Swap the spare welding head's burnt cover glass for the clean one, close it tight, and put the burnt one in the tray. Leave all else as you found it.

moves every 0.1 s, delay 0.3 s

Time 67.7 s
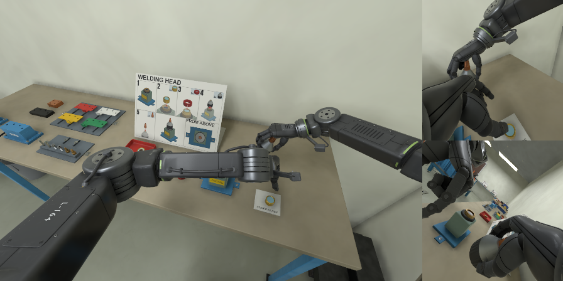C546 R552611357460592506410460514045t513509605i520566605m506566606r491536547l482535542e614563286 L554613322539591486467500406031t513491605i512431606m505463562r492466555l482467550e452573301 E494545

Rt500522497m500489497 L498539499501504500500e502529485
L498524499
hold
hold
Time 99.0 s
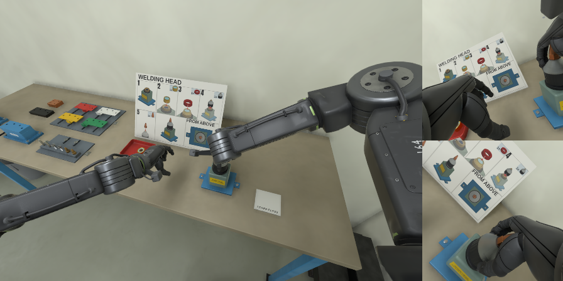C546 R511616343498600499528502596045t513510604i520568605m504567605r492535548l482535543e574536313 L469611338534591524494528404039t513496604i513425605m506464562r492466556l482467550e388575265 E494545

R499498499500532499500
hold
hold
hold
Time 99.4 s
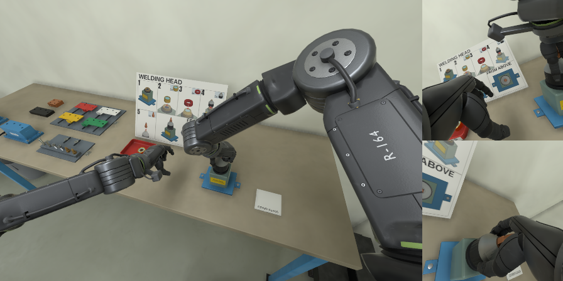C546 R512616343499600500585500553045t512510604i520568605m504567605r492536547l482535543e550525312 L469611338534591524494528404039t513496604i513425605m506464562r492466556l482467550e389575265 E494545

hold
R500499498500498500500t502510499i499494499m501494499
R500499498500496500500t500501500i500499500m500499500
R500498499499495500500t500499500i500501500m500501500
R499499499499494500500t500499500i500501500m500502500
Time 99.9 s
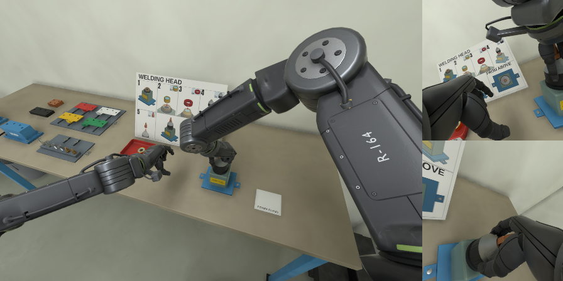C546 R512616343500600500588500548045t512510604i520568605m504567605r492536547l482535543e546525312 L469611338534591524494528404039t513496604i513425605m506464562r492466556l482467550e388575265 E494545

R499499499499492500500t500498500i500502500m500502500
R500499498500487500500t500498500i500503500m500502500
R501499498500472500500t500496500i500505500m501504500r500499502l500499502
R502500498500455500500i500504500m501505500r500499505l500499503e529495500
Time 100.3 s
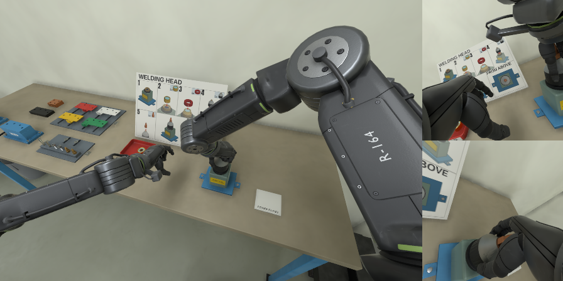C546 R511615343500600500586500552049t512508604i520569605m504570605r492536547l482535543e546524312 L469611338534591524494528404039t513496604i513425605m506464562r492466556l482467550e388575265 E494545

R502500498500442500500t501498500i500502500m501503500r500499504e549503502
R501500498500437500500m501500500l501498503e561511502
R501499498500435501500r500498503l501498503e574522499
R500499498500434501500e579536495
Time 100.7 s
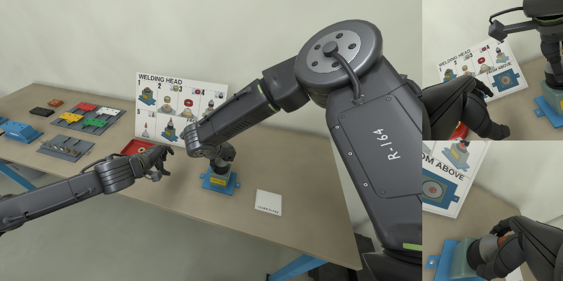C546 R511615343500600500569500572056t512505604i520574605m505574605r492535549l482534545e551522311 L469611338534591524494528404039t513496604i513425605m506464562r492466556l482467550e389575264 E494545

R501499499500434501500e580542489
R503499499501435501500r500500501
R503499500501436501500l500501501e551525484
R502499500501438501500r500501501e537517486
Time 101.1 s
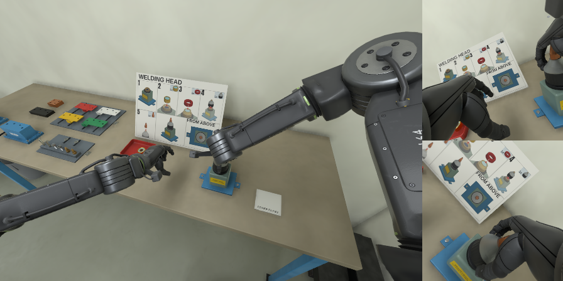C546 R511616343500600499504501600057t513504604i520574605m506574605r492533553l482532548e571527311 L469611338534591524494528404039t513496604i513425605m506464562r492466556l482467550e388575265 E494545

R501499500500443502500e519508492
R501499501500449502500r500501501
R500498502501454502500
R500498503501453502500
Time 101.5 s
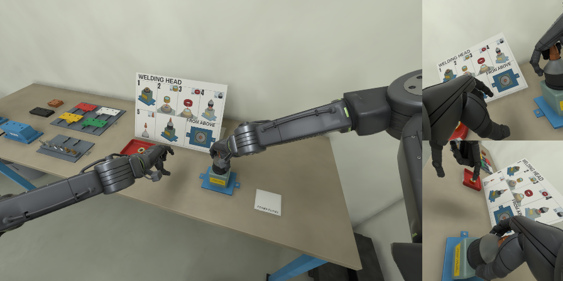C546 R511616343502600499437502577057t513504604i520574605m506574605r492533554l482532549e590536307 L469611338534591524494528404039t513496604i513425605m506464562r492466556l482467550e388575265 E494545

R499498501500448502500
R500498499499441502500e492545508
R500498498499436502500
R499498498499434502500
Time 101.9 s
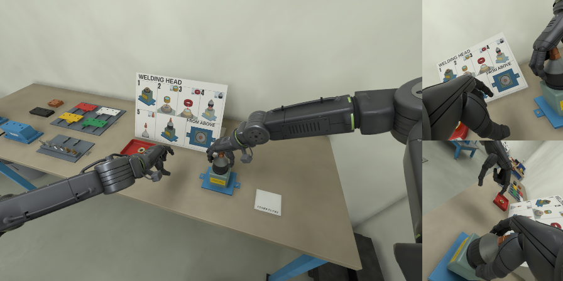C546 R512616343502600500405502532057t513504604i520574605m506574605r492534555l482533550e592538306 L469611338534591524494528404039t513496604i513425605m506464562r492466556l482467550e388575265 E494545

R499499498499434502500e453519519
R499499498499447501500e456507516
R499499498500467501500
hold
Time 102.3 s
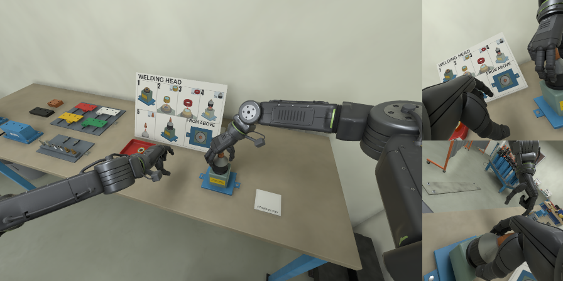C546 R511615343501600500406501466057t513504604i520574605m506574605r492534555l482533550e587551309 L469611338534591524494528404039t513496604i513425605m506464562r492466556l482467550e388575265 E494545

hold
hold
hold
R501500499500501499500t500504500i500496500m500497500
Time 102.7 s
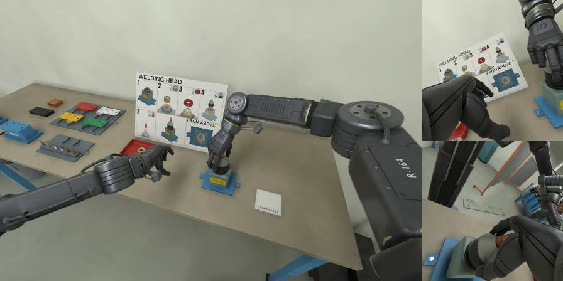C546 R511615343499600500432499427057t513504604i520574605m506574605r492534555l482533550e578553313 L469611338534591524494528404039t513496604i513425605m506464562r492466556l482467550e389575264 E494545

R500500499500503499500t500505500i500495500m500495500
R500500499500504500500t500505500i500495500m500495500
R501499499500505500500t500505500i500495500m500495500
R501499499500505500500t500499500i500495500m500495500
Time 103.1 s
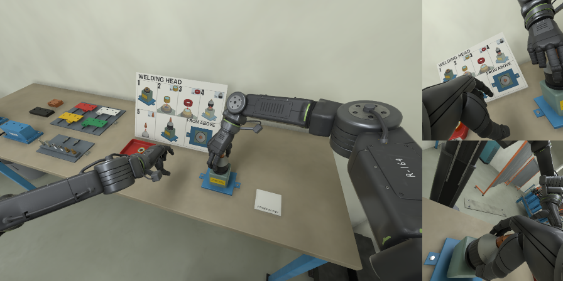C546 R511615343500600500432500427056t513505604i520574605m506573605r492534555l482533550e577553313 L469611338534591524494528404039t513496604i513425605m506464562r492466556l482467550e388575264 E494545

R501499499500505500500t500501500i500499500m500499500
R501499499500507500500t501508500i500497500m500497499
R501500499500512500500t502516499i499494500m499494499r500500498l500500498
R501500499501530500500t502520497i499491499m499491498l501500498e523494492
